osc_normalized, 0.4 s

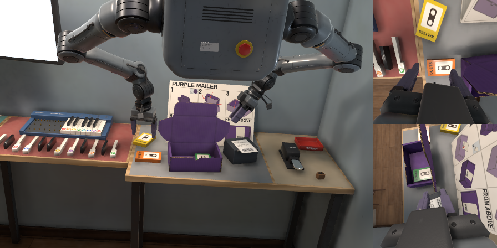R 391 -182 196, 0 53 -85, 100 1 0, 29. L 393 205 111, 13 -4 -99, -30 -95 0, 78. Base. Camera -1094 212 835, 90 -11 -41, -9 -99 8

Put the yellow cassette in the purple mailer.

[0.000, 0.000, 0.000, 0.000, 0.000, 0.000, 0.38, 0.528, 0.022, -0.139, 0.003, 0.000, -0.192, -0.72, 0.000, 0.000, 0.000]
